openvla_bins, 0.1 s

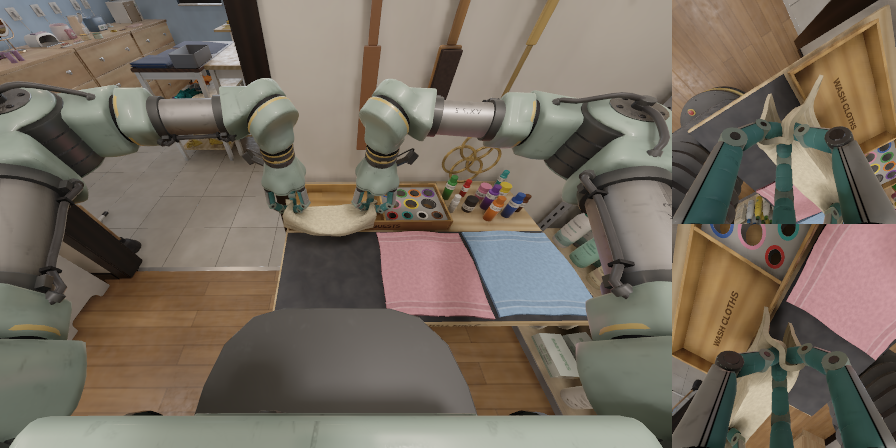R 84 -42 549, 0 55 83, 1 83 -55, 1, tips 0 -9 143, 7 4 142, -7 -2 141. L -107 -42 547, 0 55 83, 0 -83 55, 2, tips 0 10 144, 8 -4 143, -7 -4 143. Base. Head 0 49. Camera 540, 0 -66 -75

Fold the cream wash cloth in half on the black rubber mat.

128 131 131 131 127 128 35 128 128 128 128 128 128 128 128 128 128 131 130 130 128 128 38 128 128 128 128 128 128 128 128 128 128 128 128 128 128
